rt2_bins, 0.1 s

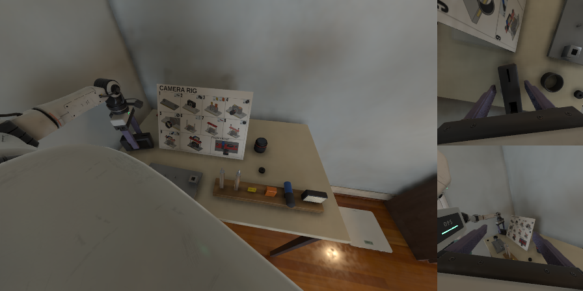R 435 -165 1195, 3 100 -7, 94 -5 -34, 128. L 282 666 852, -1 0 -100, -67 -74 1, 80. Base. Head 38 48. Camera 132 49 1360, 53 41 -74, 62 -79 0

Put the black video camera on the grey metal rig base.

0 128 128 128 128 128 128 0 128 128 121 128 128 128 96 128 128 128 128 128
